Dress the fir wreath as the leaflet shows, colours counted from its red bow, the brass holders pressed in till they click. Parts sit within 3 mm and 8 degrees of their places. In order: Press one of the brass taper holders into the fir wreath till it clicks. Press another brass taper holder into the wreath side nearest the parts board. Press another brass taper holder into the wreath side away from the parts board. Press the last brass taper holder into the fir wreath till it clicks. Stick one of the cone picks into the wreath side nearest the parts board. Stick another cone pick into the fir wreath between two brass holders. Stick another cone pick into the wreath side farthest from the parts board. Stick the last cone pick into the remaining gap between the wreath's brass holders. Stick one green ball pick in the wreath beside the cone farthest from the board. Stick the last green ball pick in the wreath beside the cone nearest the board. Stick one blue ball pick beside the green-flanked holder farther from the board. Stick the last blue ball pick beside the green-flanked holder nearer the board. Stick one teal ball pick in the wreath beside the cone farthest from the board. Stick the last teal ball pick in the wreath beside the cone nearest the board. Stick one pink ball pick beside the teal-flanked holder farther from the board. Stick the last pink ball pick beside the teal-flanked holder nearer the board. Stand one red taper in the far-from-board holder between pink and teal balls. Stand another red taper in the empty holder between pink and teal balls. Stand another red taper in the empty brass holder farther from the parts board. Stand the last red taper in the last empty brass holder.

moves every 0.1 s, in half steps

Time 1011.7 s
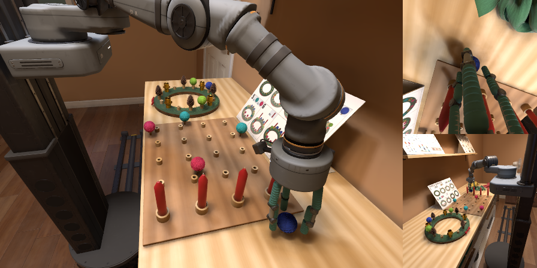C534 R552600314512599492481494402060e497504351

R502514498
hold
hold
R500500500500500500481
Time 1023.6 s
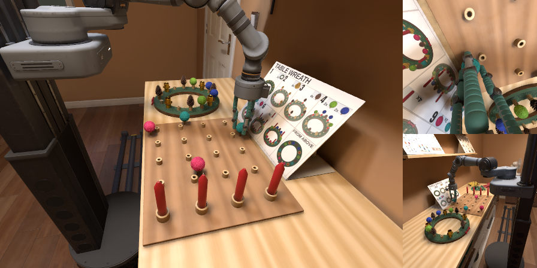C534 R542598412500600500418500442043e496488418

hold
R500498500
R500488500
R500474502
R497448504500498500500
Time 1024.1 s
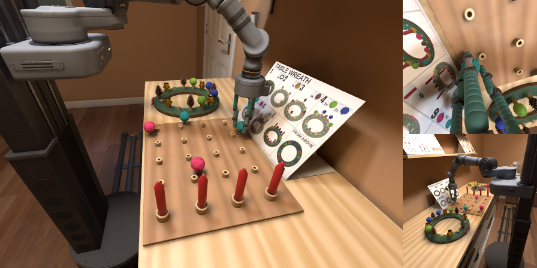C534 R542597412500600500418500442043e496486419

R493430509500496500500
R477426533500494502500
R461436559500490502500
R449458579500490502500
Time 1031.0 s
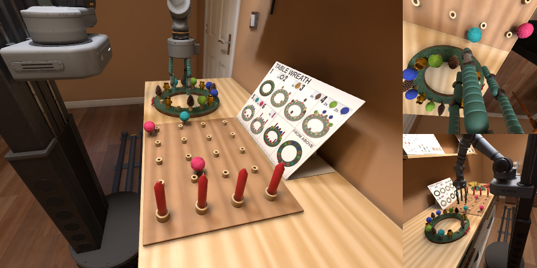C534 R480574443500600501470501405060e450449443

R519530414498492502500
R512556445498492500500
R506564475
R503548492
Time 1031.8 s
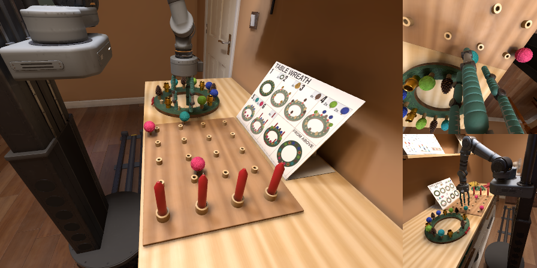C534 R483587433500600500474500403060e459459434

hold
hold
hold
R498510500
R496522497
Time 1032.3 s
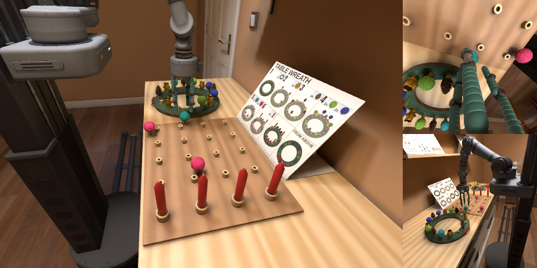C534 R483588433500600500475500403060e460460434

R495538495
R497550495
R498544498
R500528500
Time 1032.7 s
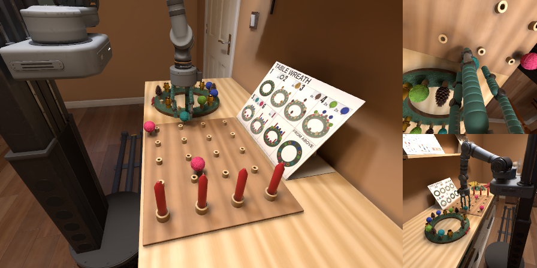C534 R482597432500600500475500403060e464467433

R500512500
R500504500
hold
R500500500500500500481
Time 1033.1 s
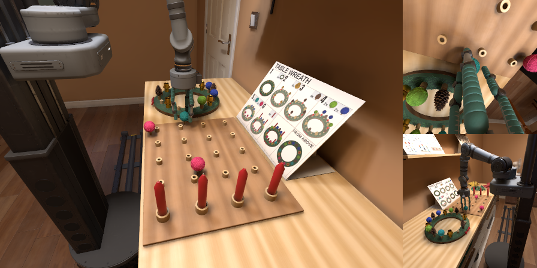C534 R482598432500600500475500403060e464469433

hold
hold
hold
hold
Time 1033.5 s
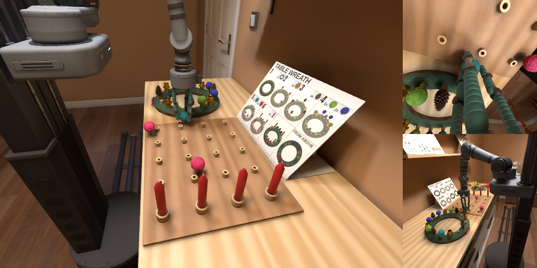C534 R482598432500600500475500403044e464469433

R500500500500500500496
hold
hold
R500498500
R500488500
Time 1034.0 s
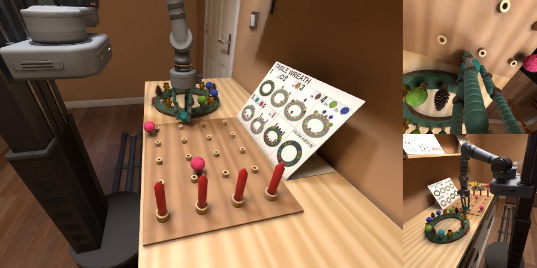C534 R482598432500600500475500403043e464468433

R500476500
R500454502
R497434506
R492420523
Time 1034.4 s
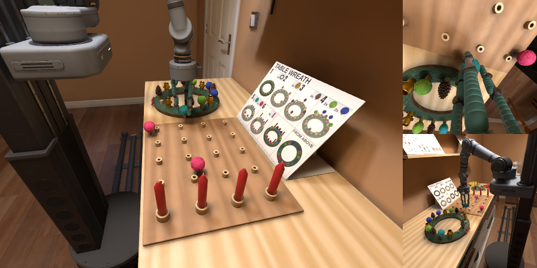C534 R482591432500600500475500403043e460460434

R485418542e444438532
R480428564
R473442581
R470460588
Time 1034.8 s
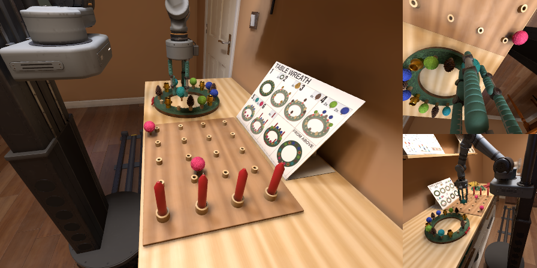C534 R478574442500600500475500403043e448449442

R472478589
R480514566502500500500
R489548535
R498550512
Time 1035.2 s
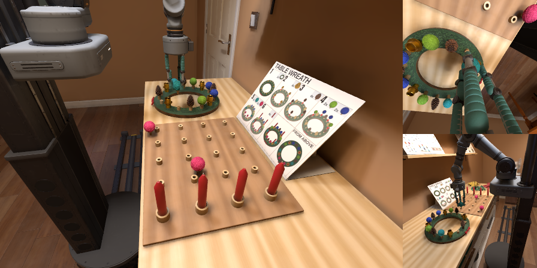C534 R472575458500600499475499403043e445450451

R501534504
R500514500
R498504500
hold
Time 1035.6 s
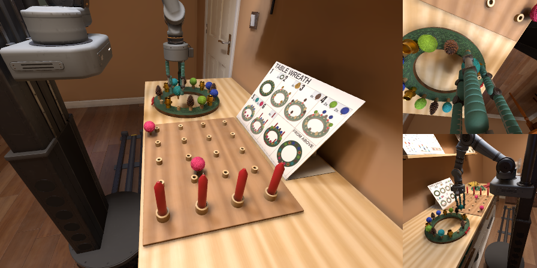C534 R473580459500600500475500403043e447453452

hold
hold
hold
R500512500
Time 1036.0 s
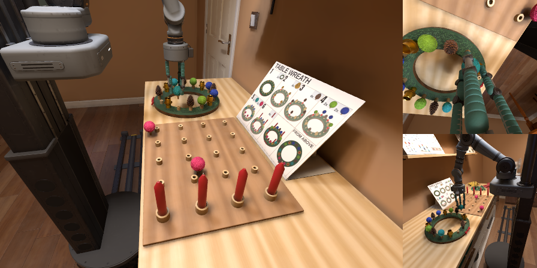C534 R472580459500600500475500403043e447453452

R502526502
R502540502
R500546502
R500540500
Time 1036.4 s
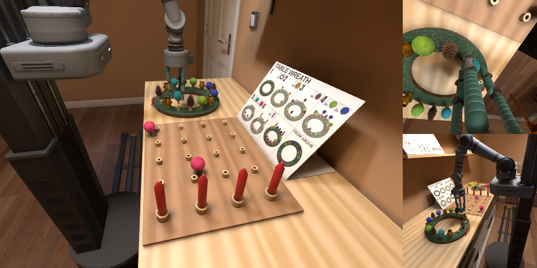C534 R473586459500600500475500403043e451459453

R500528500
R500522500
R500522500
hold
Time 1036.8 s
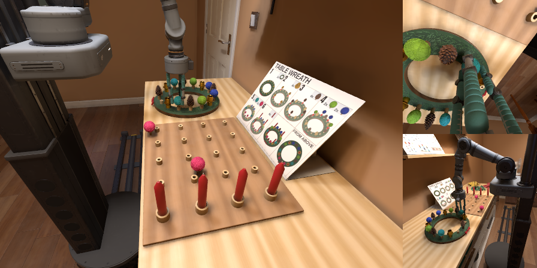C534 R473592459500600500475500403043e454464454

R500504500
hold
hold
R500502500500500500511
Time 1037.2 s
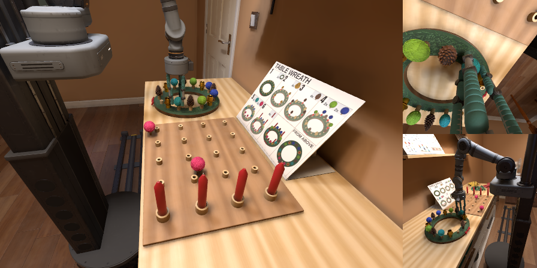C534 R473593459500600500475500403043e454464454

hold
R500500500
Re492500501
R500494500
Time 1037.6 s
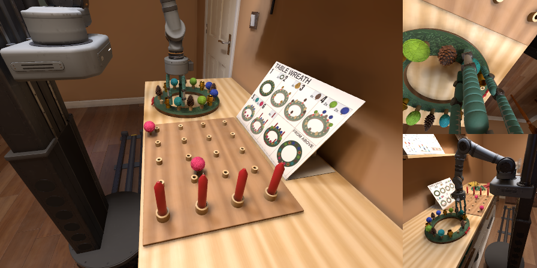C534 R473594459500600500475500403054e453465454

R500482500
R500462498
R501440494500498500500
R504432472500494500506
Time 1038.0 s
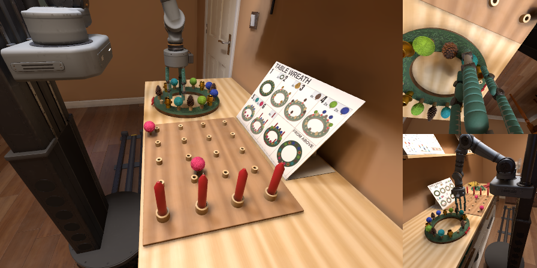C534 R473584458501600500476501403054e450458452

R513438441500492500500
R519458414500490502500
R524480398500490502500
R524494394498492502500
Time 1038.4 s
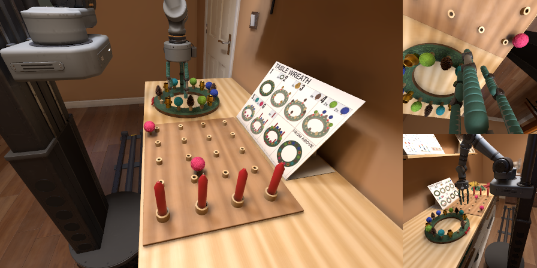C534 R477576442500600501482501402054e450450441

R524496394498492502500e516498434
R522496396498492500500
R522496394498492500500
R523496392498492500500
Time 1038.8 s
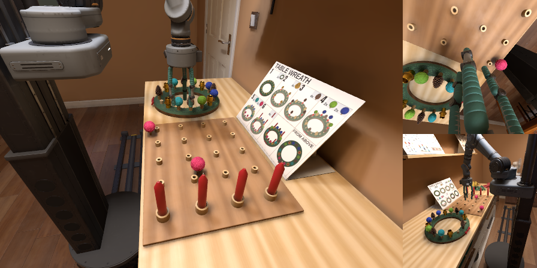C534 R482575420500600500488500401060e455450426

R525496392500492500500
R524496394500492500500
R522496394498492500500
R522496396498490500500e515512440
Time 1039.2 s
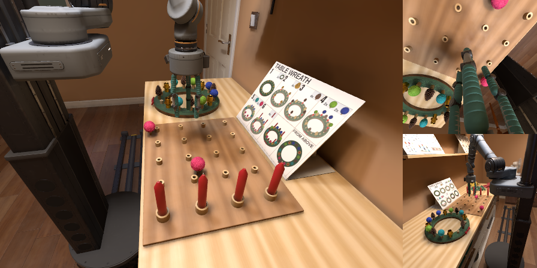C534 R488574395500600501495501400060e460451411

R524496396498490500500e513520441
R522496394498492500500
R522496394498492500500
R522504398500492500500
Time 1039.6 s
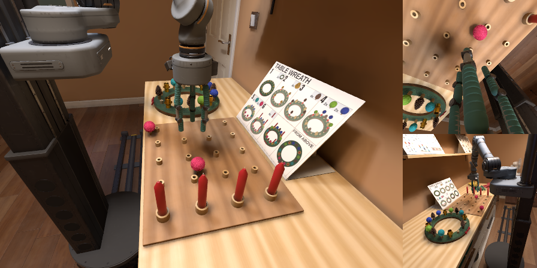C534 R494573372500600500502500400060e463455398

R524514398498492500500
R519534418498492500500
R512556449498492500500
R505560479498494498500
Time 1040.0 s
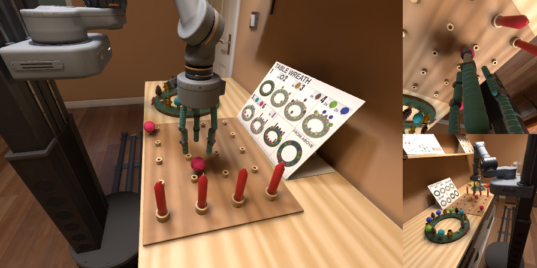C534 R497582357499600501508501400060e470463385

R503544496498496498500
R500524502
hold
hold
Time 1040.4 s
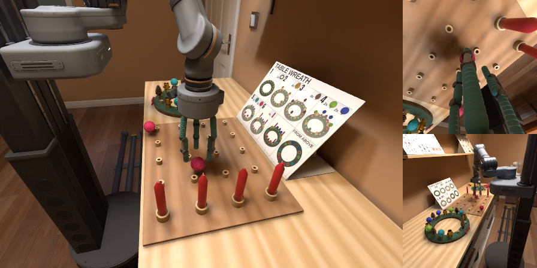C534 R497587357500600500509500400060e471468383

hold
R502510502
R503524505
R503540505
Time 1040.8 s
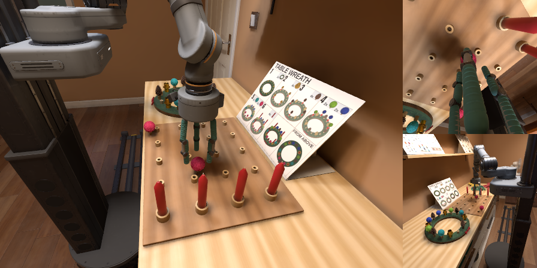C534 R498589358500600500509500400060e472469383

R503550505
R502544502
R502528500
R500514500
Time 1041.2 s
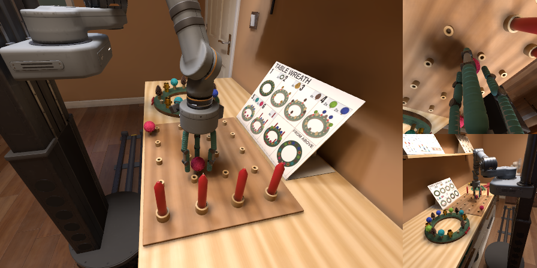C534 R498598358500600500509500400060e474476381

hold
hold
R500498500500500500481
hold
hold
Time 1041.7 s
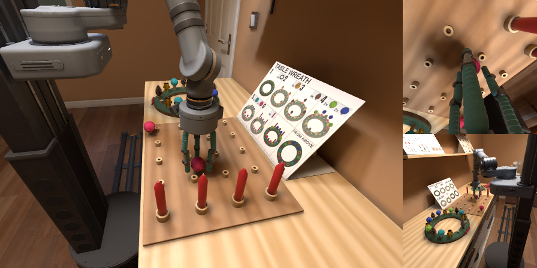C534 R498599358500600500509500400057e474476381

hold
hold
R500500500500500500495
hold
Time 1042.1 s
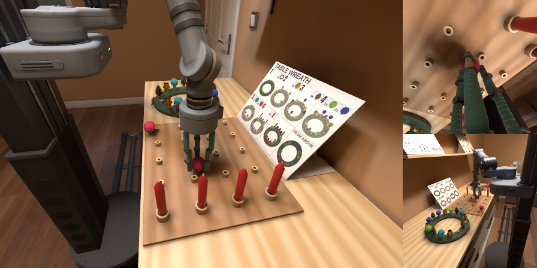C534 R498599358500600500509500400043e474476381

hold
R500498500
R500488500
R500474500e491484509
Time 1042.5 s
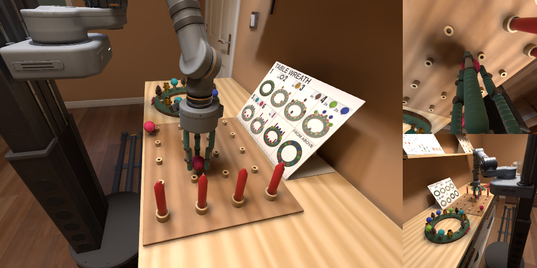C534 R498598358500600500509500400043e474476382

R498448502
R497428510
R488426539500498500500
R477438567
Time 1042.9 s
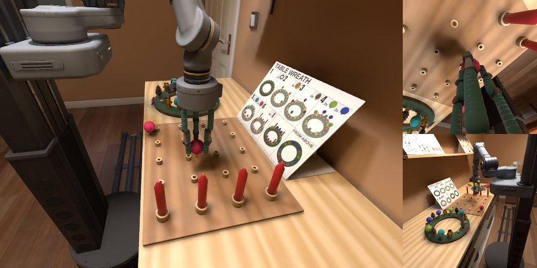C534 R496583363501600500510499400043e469465387

R470458590502496502500
R466478602
R466490604502498502500
R464492604500498502500
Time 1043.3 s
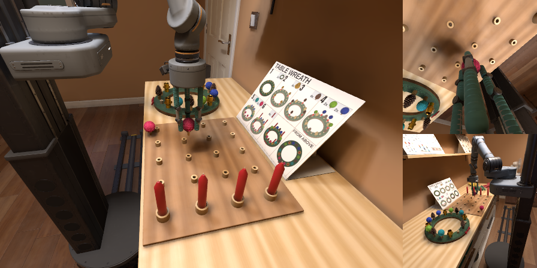C534 R489578385500600500512500401043e463455401

R463490606e469478570
R463488606502498500500
R463488606502496500500
R466490604
